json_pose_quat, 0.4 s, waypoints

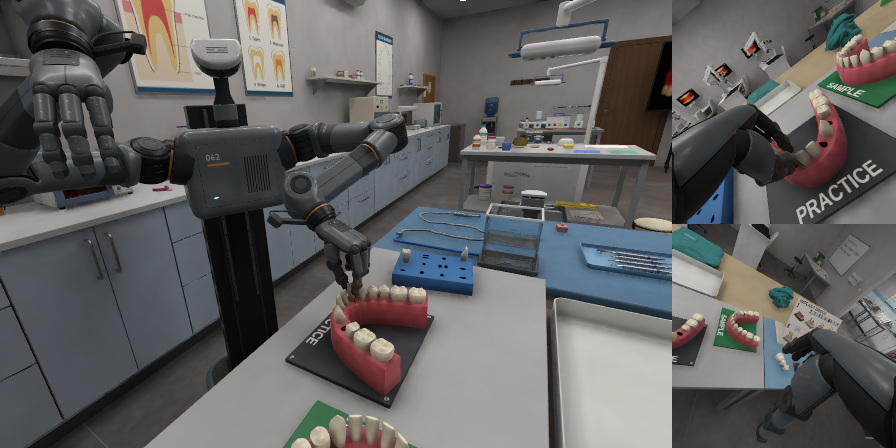R 547 -260 365, 0 0 -100, 100 0 0, 96, tips 17 -13 122, 29 106 123, 6 107 125, -18 107 121. L 590 80 87, 23 2 -97, -88 -42 -22, 0, tips 16 -35 123, 24 -58 125, 6 -45 63, -14 -42 56. Base. Camera 1055 -202 410, -83 45 -33, 49 87 -5
{"right": {"position": [0.547, -0.260, 0.365], "rotation": [0.000, -0.707, -0.707, 0.000], "gripper": 0.096, "thumb": [0.017, -0.013, 0.122], "index": [0.029, 0.106, 0.123], "middle": [0.006, 0.107, 0.125], "ring": [-0.018, 0.107, 0.121]}, "left": {"position": [0.590, 0.080, 0.087], "rotation": [0.070, -0.837, 0.535, -0.092], "gripper": 0.000, "thumb": [0.016, -0.035, 0.123], "index": [0.024, -0.058, 0.125], "middle": [0.006, -0.045, 0.063], "ring": [-0.014, -0.042, 0.056]}, "base": [0.000, 0.000, 0.000]}

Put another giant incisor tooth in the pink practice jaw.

{"right": {"position": [0.548, -0.260, 0.365]}, "left": {"position": [0.590, 0.080, 0.077], "rotation": [0.070, -0.837, 0.535, -0.093], "gripper": 0.001, "thumb": [0.020, -0.045, 0.120], "index": [0.023, -0.049, 0.121], "ring": [-0.013, -0.042, 0.056]}}
